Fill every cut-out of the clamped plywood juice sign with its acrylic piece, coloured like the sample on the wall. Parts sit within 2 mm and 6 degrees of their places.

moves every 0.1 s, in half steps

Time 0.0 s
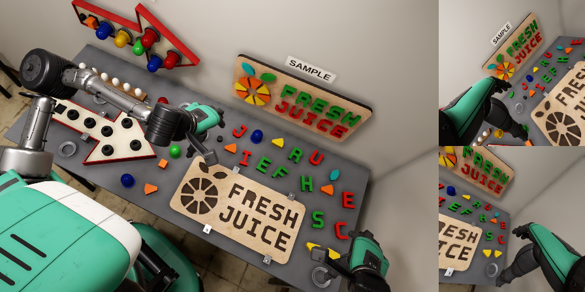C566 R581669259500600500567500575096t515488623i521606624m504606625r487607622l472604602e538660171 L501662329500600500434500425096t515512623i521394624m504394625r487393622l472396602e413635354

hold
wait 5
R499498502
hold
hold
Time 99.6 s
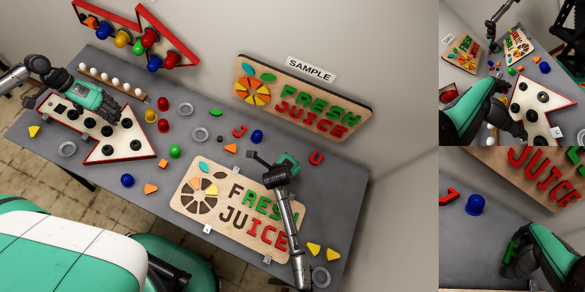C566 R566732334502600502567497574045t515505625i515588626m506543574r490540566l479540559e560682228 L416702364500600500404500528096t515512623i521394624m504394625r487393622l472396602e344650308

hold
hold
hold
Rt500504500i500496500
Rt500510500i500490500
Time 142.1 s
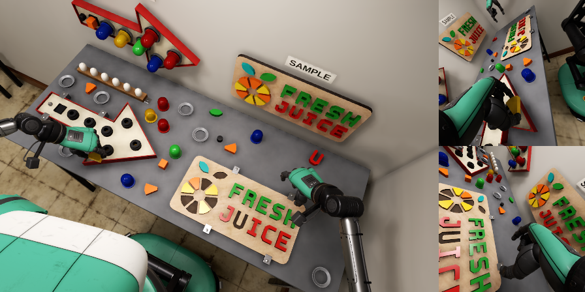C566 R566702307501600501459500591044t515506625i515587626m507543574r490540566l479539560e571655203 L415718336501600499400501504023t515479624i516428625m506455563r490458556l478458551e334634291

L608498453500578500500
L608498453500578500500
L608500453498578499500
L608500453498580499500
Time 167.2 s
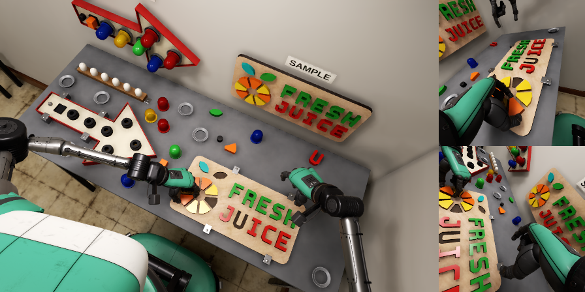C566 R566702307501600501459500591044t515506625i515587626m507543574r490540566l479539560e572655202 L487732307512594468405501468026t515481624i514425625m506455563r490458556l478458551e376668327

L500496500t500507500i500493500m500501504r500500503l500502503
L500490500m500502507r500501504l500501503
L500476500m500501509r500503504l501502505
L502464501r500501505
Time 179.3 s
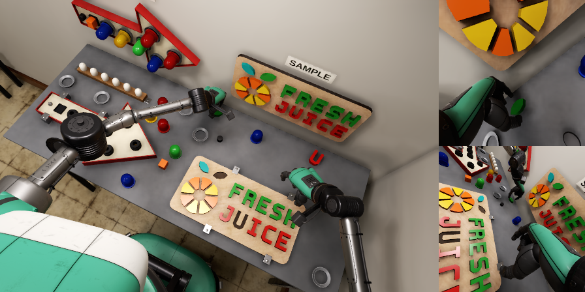C566 R566702307501600501459500591044t515506625i515587626m507543574r490540566l479539560e572655202 L512731391501600503452503413028t515483624i515424625m507457574r490460566l478461559e426663329

L501522498t499500500i500501500
L501518498t500495499i500506499m500500499r500500499
L500510500t500499500i500502500m499500500r500501500
L500504500t501496500i501505500r500500499
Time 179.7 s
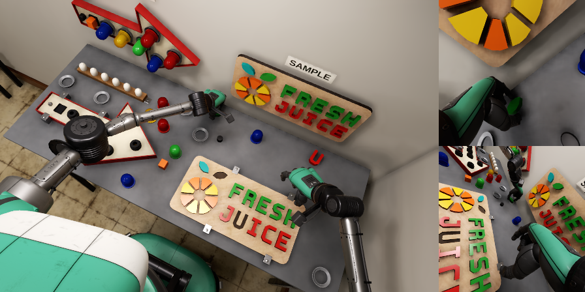C566 R566702307501600501459500591044t515506625i515587626m507543574r490540566l479539560e572655202 L512734391501600502452503413023t515480624i515427625m506457574r490460566l478461559e427665328

Lt501490498i501510498m500500498r500500497l500500498
Lt500500501i500499500m500500501r500499500l500501500
Lt499503501r500500501
Lt499502501i499498501
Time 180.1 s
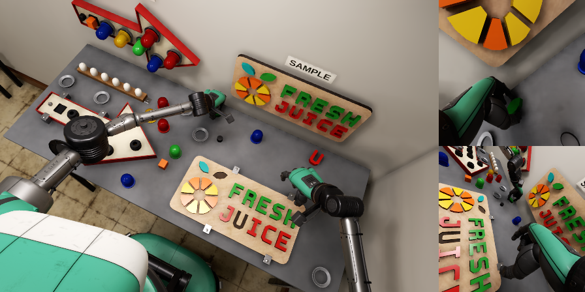C566 R566702307501600501459500591044t515506625i515587626m507543574r490540566l479539560e572655202 L512734391501600503451503413022t515479625i515428625m506457574r490460566l478461559e427665328

Lt500493500i500508500
Lt500493500i500511500
Lt500494500i500505500
Lt500499500
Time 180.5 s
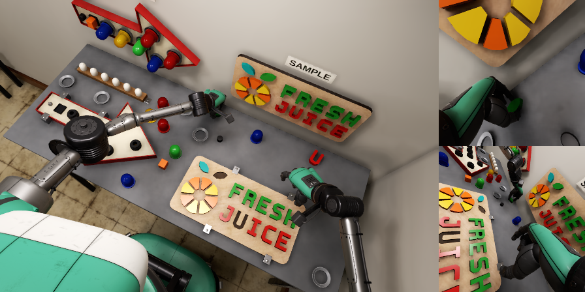C566 R566702307501600501459500591044t515506625i515587626m507543574r490540566l479539560e572655202 L512734391501600503451503413013t515474625i515435626m506457575r490460566l478462559e427665328

Lt500494498i500504498m500499499r500500499
Lt501490497i501509497m500500497r500500497l501499498
Lt501487497i502512497l501499497
L500498500t501488497m500500497r500500497
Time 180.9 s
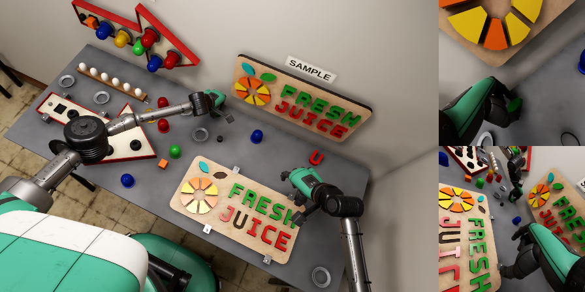C566 R566702307501600501459500591044t515506625i515587626m507543574r490540566l479539560e572655202 L512734391501600503452503413011t515472624i516436625m506457572r490460563l479461557e427665328

L500482500m500500497r500500497l501499497
L498464499m500500497r500500497
L499462487500498500500m500500497r500500497l500500498
L501470471m500500497r500500497l500500498e479482512
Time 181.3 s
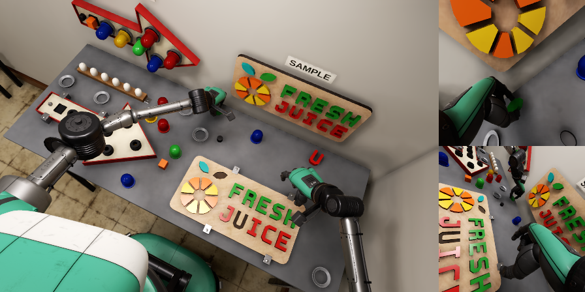C566 R566702307501600501459500591044t515506625i515587626m507543574r490540566l479539560e572655202 L512728389501600503452503412011t515472624i516436625m506456568r490460560l479460554e425663330

L504474446500496500500
L505476425500494500500m500500497r500499498l500499498
L505486405497492500500
L507494394497490500500t502489497m500500497l500499498
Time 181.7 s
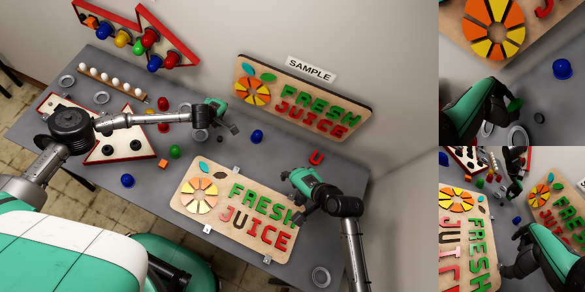C566 R566702307501600501459500591044t515506625i515587626m507543574r490540566l479539560e571655203 L513724373501600503456503410011t515472624i516436625m506456565r490459557l479459552e419662332

L509500388500490500500m500499498r499499499e496508499
L508502387500490500500e504508498
L507502389499490502500e512510494
L507504389499492502500m500499499r500499499e520514490
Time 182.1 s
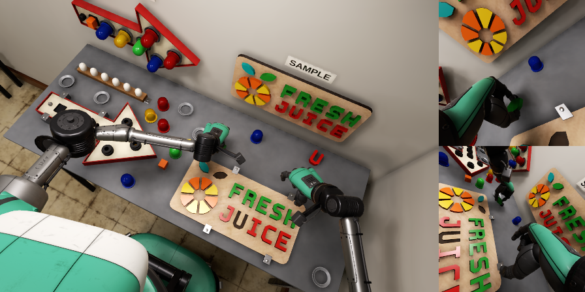C566 R566702307501600501459500591044t515506625i515587626m507543574r490540566l479539560e572655203 L514724349502600503463504407011t515472624i516436625m506455563r490458557l478459551e419664331

L506512396499492502500e525518486
L506522406497492500500e527524483
L506520427499494502500e525520486
L504516446499496502500e521514488
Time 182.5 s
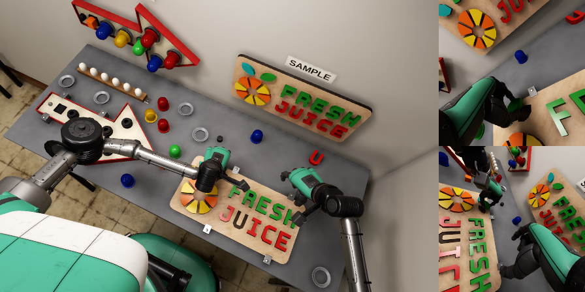C566 R566702307501600501459500591044t515506625i515587626m507543574r490540566l479539560e572655203 L515728331501600503468503405012t515472624i516436625m506455562r490458556l478459551e423668328

L503508468
L501500481
L500500490
hold
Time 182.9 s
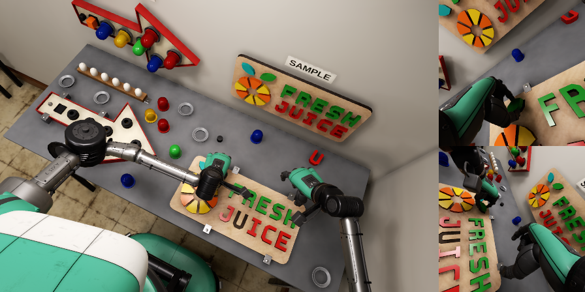C566 R566702307501600501459500591044t515506625i515587626m507543574r490540566l479539560e571655203 L516728328501600503469503405012t515472624i516436625m506455562r490458556l478459551e425669327

hold
hold
L500500500500498500500
hold
hold
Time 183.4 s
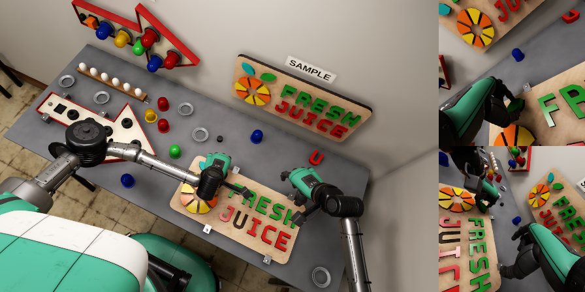C566 R566702307501600501459500591044t515506625i515587626m507543574r490540566l479539560e571655203 L516728328501600503469503405012t515472624i516436625m506455562r490458556l478459551e425669327

L500502500501496488500
L502508501501490478500
L499510502501492478500
L499508502500496483500
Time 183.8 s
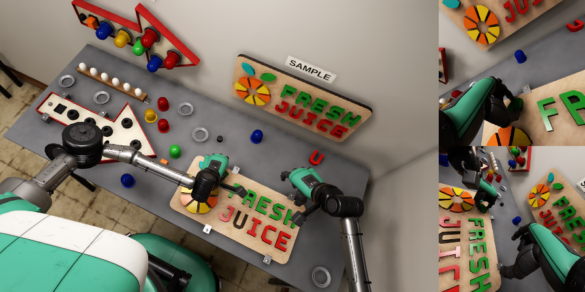C566 R566702307501600501459500591044t515506625i515587626m507543574r490540566l479539560e571655203 L516730328514599503474507404012t515472624i516436625m506455562r490458556l478459551e422672327

L497506500
L497506500
L496504499500500503500
L493502500501500506500
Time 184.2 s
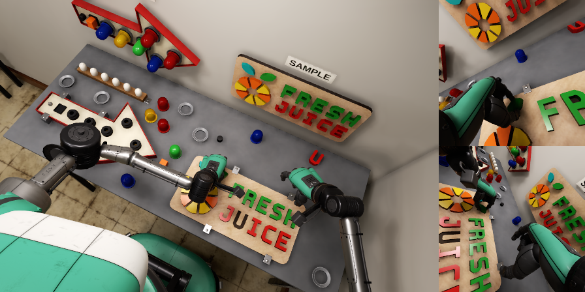C566 R566702307501600501459500591044t515506625i515587626m507543574r490540566l479539560e571655203 L516731328515599503475507403012t515472624i516436625m506455562r490458556l478459551e420673327

L497502498499500512500
L503502500499500519500
L506502499499500519500
L506502499499500512500
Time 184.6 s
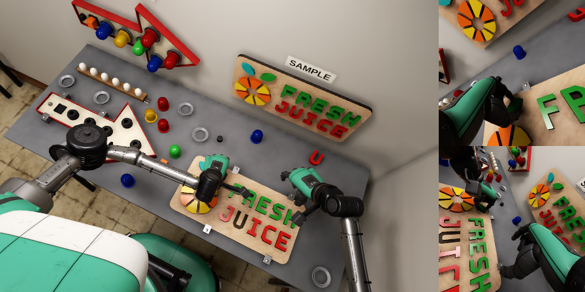C566 R566702307501600501459500591044t515506625i515587626m507543574r490540566l479539560e571655203 L516732328504600503474503403012t515472624i516436626m506455562r490458556l478459551e425672326

L503500500
L500498500500500503500
L500498500
hold
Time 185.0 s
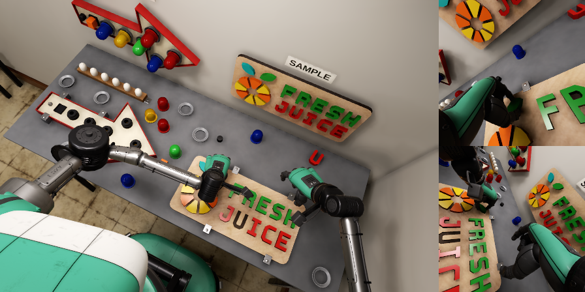C566 R566702307501600501459500591044t515506625i515587626m507543574r490540566l479539560e571655203 L516732328502600503474503403012t515472624i516436625m506455562r490458556l478459551e426672325

hold
Lt501495499i501506498
L500498500t499500500i500501500
Lt500501500i500499500
Lt500501500i500498500
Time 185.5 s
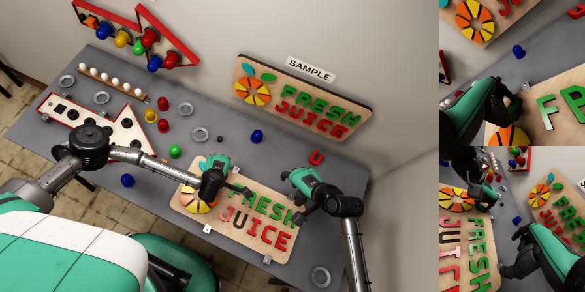C566 R566702307501600501459500591044t515506625i515587626m507543574r490540566l479539560e571655203 L516732328502600503474503403014t515473624i516435626m506455562r490458556l478459551e426672325

Lt500502500i500498500
Lt500502500i500497500
L498496499t500506500i500494500m500501504r500500503l500500502
L498490499t500504500m500502507r500501504l500501503
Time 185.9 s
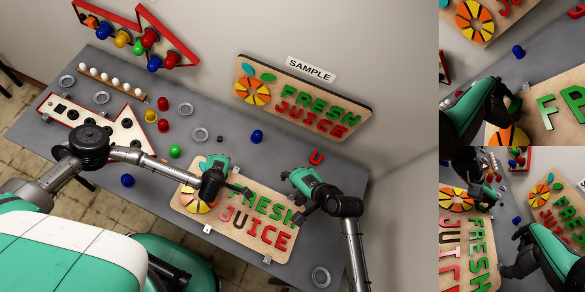C566 R566702307501600501459500591044t515506625i515587626m507543574r490540566l479539560e571655203 L516731328502600503474503403018t515476624i516431626m506455563r490458557l478459551e426672326

L500474500t500503500i499497500m500501508r500503504l501502506e501484508
L500460500m500500507r500501505l500501504
L500446500m500500505l500500503
L500438500m500500502r500500504l500500502
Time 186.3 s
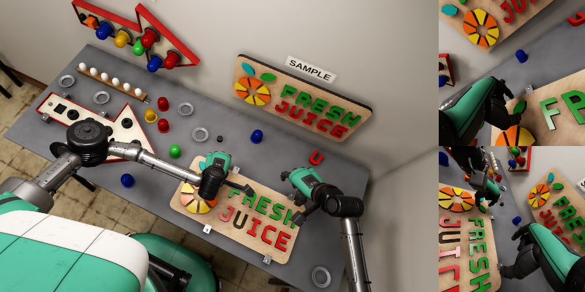C566 R566702307501600501459500591044t515506625i515587626m507543574r490540566l479539560e572655203 L516724328502600503474503403022t515479624i515427626m506456573r490459563l478460557e426668327

L499448502m500500502r500500502
L498468499m500500501r500500502l500500502
L500486500
Lr500500501l501500501
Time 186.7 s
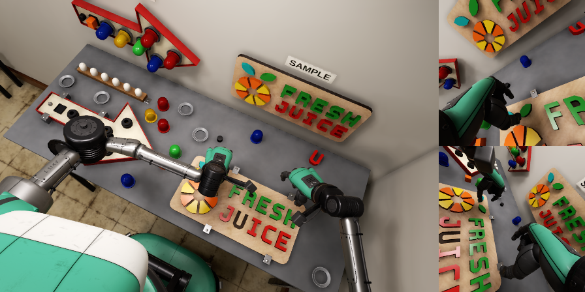C566 R566702307501600501459500591044t515506625i515587626m507543574r490540566l479539560e572655202 L516716328502600503474503403022t515479624i515427626m506457574r490459565l478460559e426666328

hold
hold
Ll500501500
Re496516502
Re493530503
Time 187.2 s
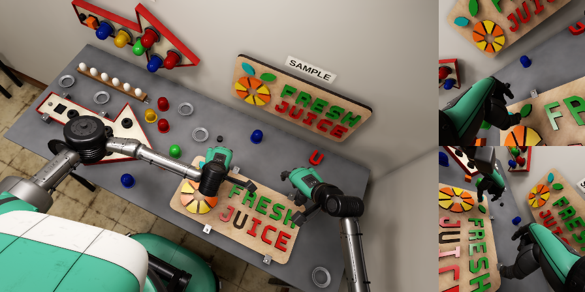C566 R566701307501600501459500591044t515506625i515587626m507543574r490540566l479539560e571656203 L516716328502600503474503403022t515479624i515427626m506457574r490460566l479461559e426666328

R500500500e490544507
Re487550511
R499498502e485554511
Re479558515
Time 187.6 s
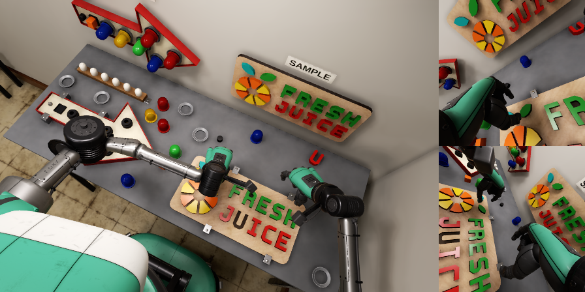C566 R566701308501600501459500591044t515506625i515587626m507543574r490540566l479539560e569666204 L516716328502600503474503403022t515479624i515427626m506457574r490460566l479461559e426666328

Re474564518
Re470566525
R500500500498498499500e466568530
Re467556528
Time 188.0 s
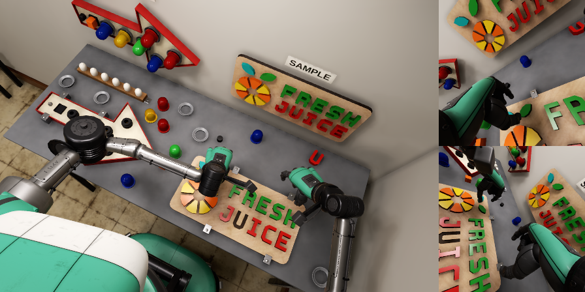C566 R566702307500600500459500591044t515506625i515587626m507543574r490540566l479539560e563680209 L516716328502600503474503403022t515479624i515427626m506457574r490460566l479461559e426666328

hold
hold
hold
hold
hold
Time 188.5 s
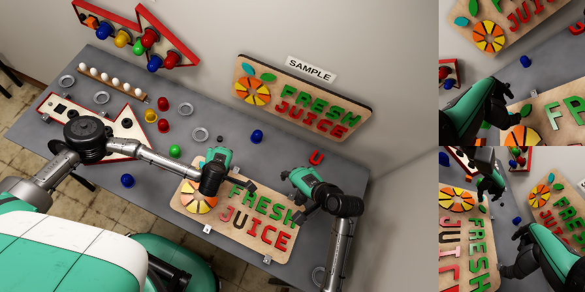C566 R566702307501600500459500591044t515506625i515587626m507543574r490540566l479539560e560683211 L516716328502600503474503403022t515479624i515427626m506457574r490460566l479461559e426666328

R509504509499508502500 L483498503500506500500
R519512518499518504500 L465494507500516500500
R534522535499530509500 L439492513498526499500e416484528
R549530548496542512500 L414488517498536499500e383476529
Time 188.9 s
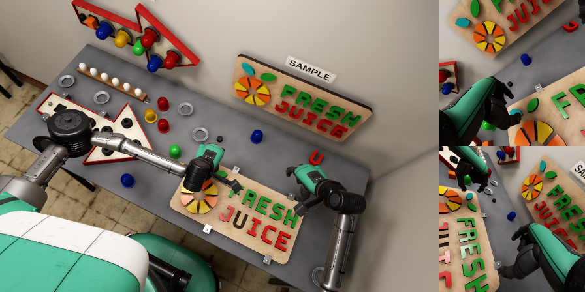C566 R571705312495600499474500597044t515506625i515587626m507543574r490540566l479539560e560684214 L507715330502600502461503408022t515479624i515427626m506457574r490460566l479461559e417664332

R560538561497552515500 L393486521499544502500e353472522
R566542565498558516500 L382486523499550502500e336468505
R572544567501562516500 L379486524499552502500e329462484
R573542566504562515500 L379484524497552500500e332456462
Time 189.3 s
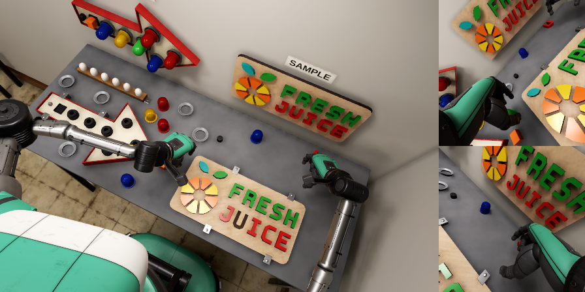C566 R585714326483599502516501599044t515506625i515587626m507543574r490540566l479539560e558686225 L482712335502600502431502427022t515479624i515427626m506457574r490460566l479461559e384657333

R572544564507562515500 L379484524497552500500e343454443
R570544563507562515500 L379484524499552502500e357454428
R565540560508558513500 L378484525499552502500
R559534555509552511500 L378484525499552502500
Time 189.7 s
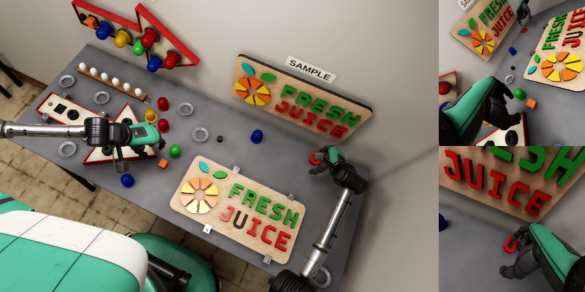C566 R598723339475596515554501584044t515506625i515587626m507543574r490540566l479539560e554685238 L457709340501600500409501458022t515479624i515427626m506457574r490460566l479461559e354648319

R546528543508540506500 L381484525499552502500
R533522529508530503500 L384484527499550502500
R522514518504520501500 L383484529499550502500
R512508511502512501500 L382486526497552500500
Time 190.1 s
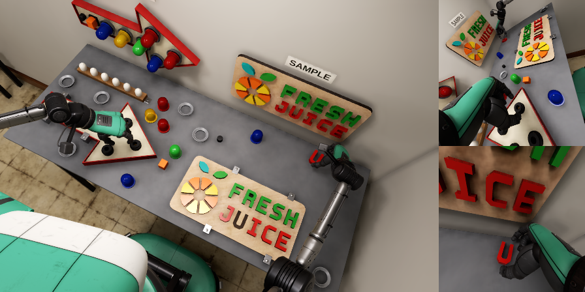C566 R604727345476594523569500572043t515506625i515585626m507543574r490540566l479539560e552683245 L432706345500600501400500493022t515479624i515427626m506457574r490460566l479461559e340643303

R507500507 L389486523498550499500
L399488523498544499500
R506498505500500500500i500504499 L422490520499536502500
L442492515498528503500
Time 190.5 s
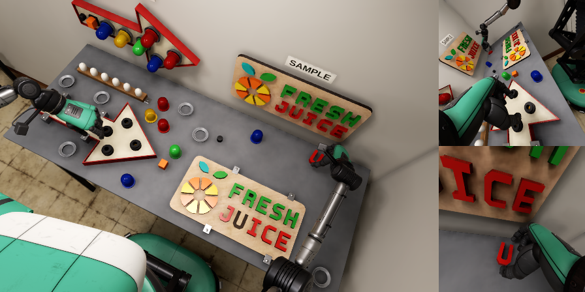C566 R604728345476594525571499571042t515506625i515584626m507543574r490540566l479539560e552684245 L412703349500600500403500523022t515479624i515427626m506457574r490460566l479461559e336641297

R504496505i500505499 L465496511498518503500
Ri500506499 L481498506
L492500504499504502500
Ri500506500
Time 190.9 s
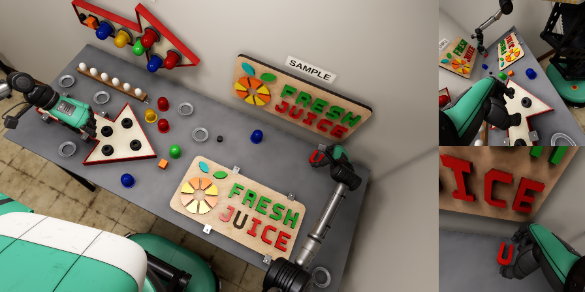C566 R604728345477594525571499571043t515506625i515585625m507543574r490540566l479539560e552684245 L408703350499600500404499529022t515479624i515427626m506457574r490460566l479461559e336641297

Ri500506500
hold
Ri500505499
hold
L503502502
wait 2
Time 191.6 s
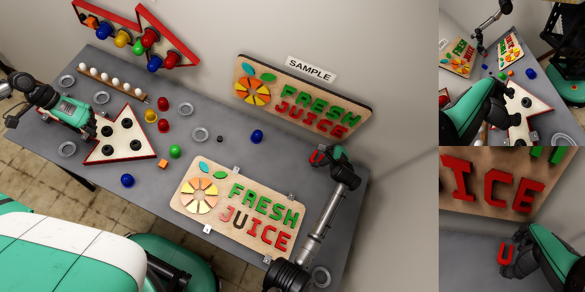C566 R604728345477594525571499571044t515506625i515587625m507543574r490540566l479539560e552684245 L408703351499600500404499529022t515479624i515427626m506457574r490460566l479461559e336641297

L500500503
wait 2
R508502506
R510510507
R507516507496500502500
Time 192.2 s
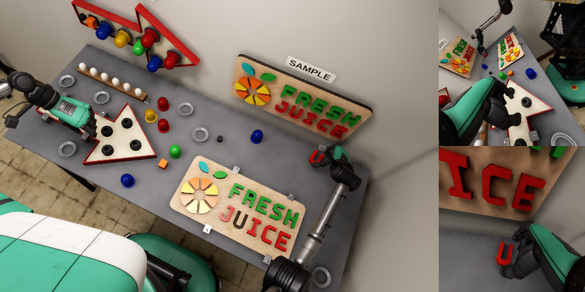C566 R605730345477594525571499571045t515506625i515589625m507543574r490540566l479539560e552684246 L408703351499600500404499529022t515479624i515427626m506457574r490460566l479461559e336641297

R504518508
R502514504i501501500
R499510502
Ri500498500
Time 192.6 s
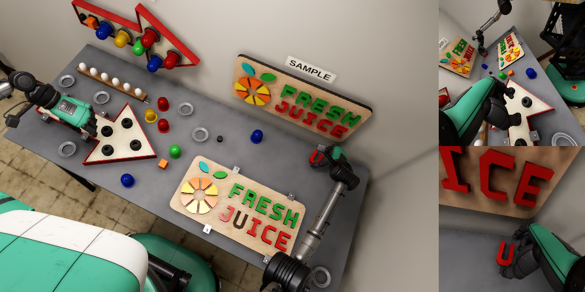C566 R606733346476594524571500571046t515506625i516591625m507543574r490540566l479539560e551683248 L409703351499600499404499529022t515479624i515427626m506457574r490460566l479461559e336641297

Ri500497500
Ri499497500
hold
Rt500502500i500495501
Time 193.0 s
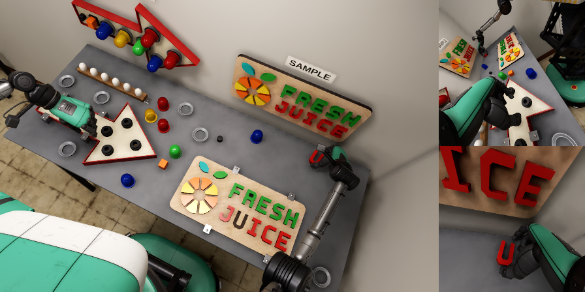C566 R605733346476594524571500571044t515506625i515587625m507543574r490540566l479539560e551683248 L409703351499600499404499529022t515479624i515427626m506457574r490460566l479461559e336641297

Rt500507500i500490501
Rt500511500i500489500
Rt500501500i500499500
Rt501509499i501492499m500500499r500500498l500500499
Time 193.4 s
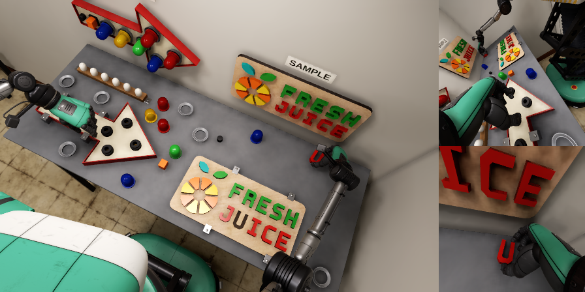C566 R605733346476594524571500571035t515512625i515580626m507543574r490540566l479539560e551683248 L409703351499600499404499529022t515479624i515427626m506457574r490460566l479461559e336641297

Rt501518498i502482497m500500497r500500497l501500497
R500496500t502524496i503476495
R500480500m500500497r500500497l501501497
R498466499t502526495i503475495m500500497r500500497l501501497
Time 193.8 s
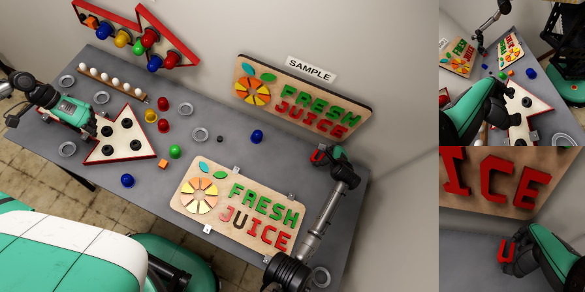C566 R605730346476594524571501571031t515514624i516578625m507543570r490540562l479539556e551683248 L409703351499600499404499529022t515479624i515427626m506457574r490460566l479461559e336641297

R489472492m500500497
R476480482503498500500m500500497r500500497l500500498
R456486466500496500500t502525495m500500497l500500498
R436482449500494500500
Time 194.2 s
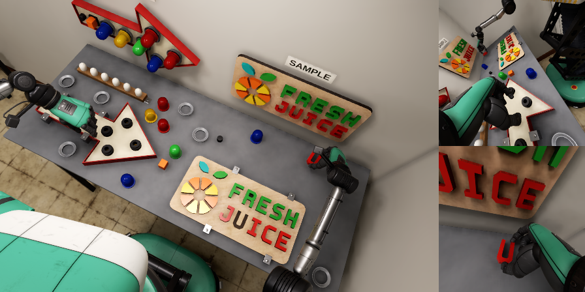C566 R599726341476594524570499571031t515514625i516578626m507543566r490540559l479540553e552688240 L409703351499600499404499529022t515479624i515427626m506457574r490460566l479461559e336641297

R421478435500492500500t502524496i501477495m500500497r500501497l500501498
R411480428499492502500t502523496
R408488426500492503500t502522496i502478495m500501498
R408496426500492503500t501521496i502479496r499501499l500501499
